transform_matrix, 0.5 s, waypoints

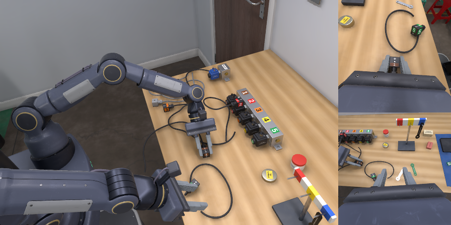R 451 -331 224, 71 -1 -71, 0 -100 0, 46. L 595 -84 28, -17 -69 -71, -97 23 0, 27. Camera 351 -639 835, 17 70 -69, 92 -37 -15
right matrix: 0.707 -0.004 0.707 0.451 0.001 -1.000 -0.006 -0.331 0.707 0.005 -0.707 0.224; gripper: 0.046
left matrix: -0.164 -0.972 -0.166 0.595 -0.689 0.234 -0.686 -0.084 0.706 0.002 -0.708 0.028; gripper: 0.027

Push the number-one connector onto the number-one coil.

left matrix: -0.166 -0.972 -0.165 0.595 -0.689 0.234 -0.686 -0.084 0.706 0.000 -0.709 0.078; gripper: 0.000
